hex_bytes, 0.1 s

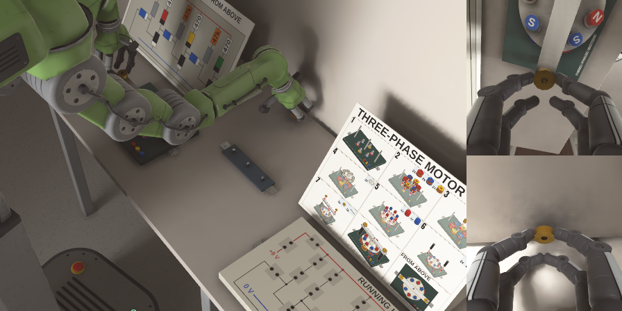R 190 1193 1211, 39 88 28, -58 0 81, 21, tips 19 -18 146, 18 19 146, -18 5 141, -18 -7 142. L -313 1106 1270, -1 100 1, -61 0 -79, 23, tips 18 19 147, 18 -20 147, -18 -14 146, -18 15 146. Base. Camera 2005, 0 75 66, 100 0 0

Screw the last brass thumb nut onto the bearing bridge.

7DA84A7097C27FA798F098007DB80E80083381380082F8138007D1813800800800800800800F06800800800800800800800800800800800800800800800
